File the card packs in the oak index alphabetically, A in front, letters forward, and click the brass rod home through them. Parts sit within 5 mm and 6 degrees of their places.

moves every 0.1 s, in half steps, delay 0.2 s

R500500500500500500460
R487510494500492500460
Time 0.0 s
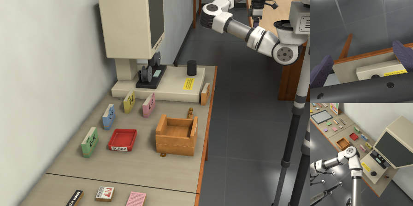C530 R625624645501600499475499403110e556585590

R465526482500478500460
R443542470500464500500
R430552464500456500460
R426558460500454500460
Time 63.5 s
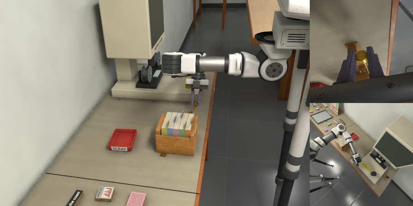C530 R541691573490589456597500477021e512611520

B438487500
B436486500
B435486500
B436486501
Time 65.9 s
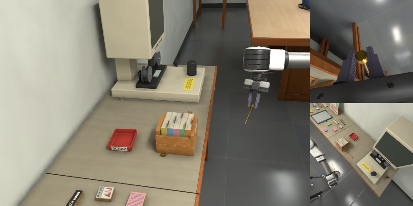C530 R603689556478589461587500451021e585603501

R451488412500552500500e544450378
R453486412499550501500
R456486411497550500500e570462369
R460486410497552500500e588480359
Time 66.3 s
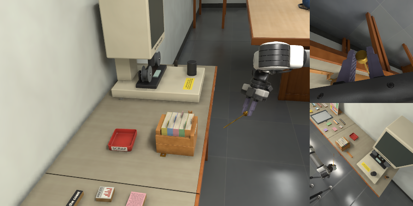C530 R590686535463589474558500419021e595589470

R463488410499552501500e608496355
R466488407499552501500e627500364
R469488407497552500500e639496380
R476488408499550499500e644502401
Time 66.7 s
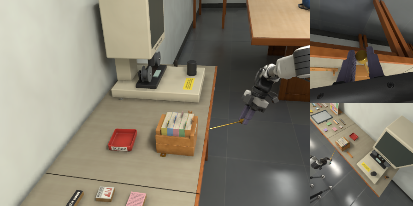C530 R583684518456589487528500404021e610586448

R479488413500548500500e639510421
R482490427499540501500e608498452
R490494445499530501500e573492477
R496496472e536494490
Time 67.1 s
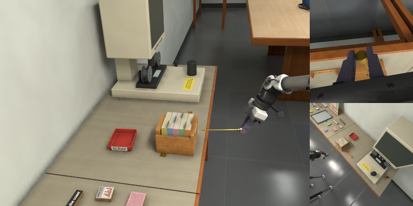C530 R577682499455589505491500400021e640587426

R498498490500504500500e511498497
Re500502500
hold
R500502503
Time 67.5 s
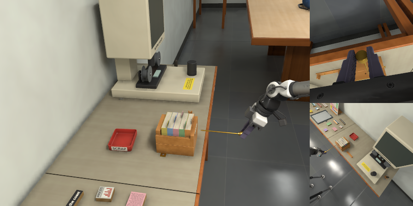C530 R575681492455589511477500403021e650586423

R496520513
R491538524500502500500
R487544529
R486538528
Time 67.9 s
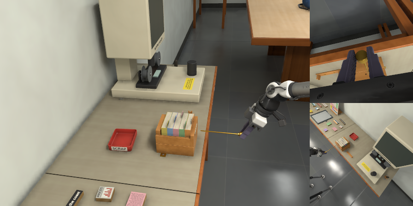C530 R575682493456589511477500403021e649588422

R484522518
R482508508
R482500505
R479498502
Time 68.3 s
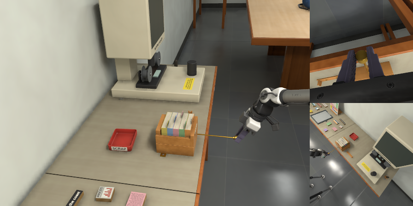C530 R572690498456589511477500403021e640597423

R478498504
hold
hold
hold
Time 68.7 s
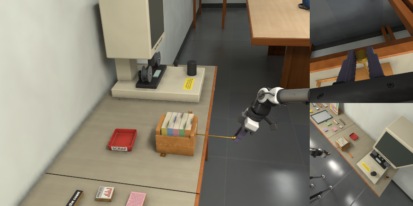C530 R571690499458590510477500403021e638596424

R493498499
R503498494
R501498496
R496498499
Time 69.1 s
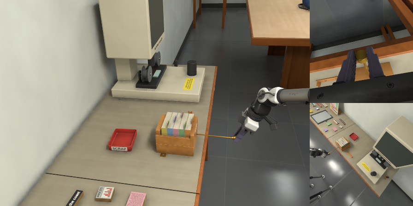C530 R571690498456589511476500403021e640596424

R490498502
R489500503
R493500502
hold
